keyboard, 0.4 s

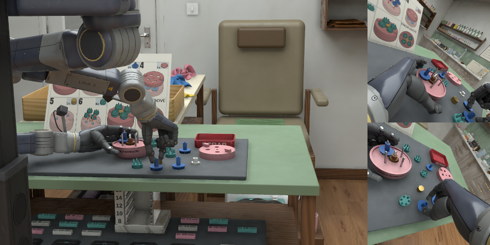R -77 437 1570, -1 100 2, 59 -1 81, 11, tips 15 29 124, 15 65 125, 7 44 74, -10 40 66, -22 40 59. L -173 433 1706, 94 26 -23, -28 18 -94, 96, tips 15 21 118, 21 -115 119, 4 -115 120, -12 -116 116, -28 -111 97. Base. Camera 485, 0 22 98, 100 1 0

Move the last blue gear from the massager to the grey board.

R> a14 r53 w23 x5 thumb 0 5 -1 index 1 -4 -1 ring 0 1 -1 little 1 -1 -1
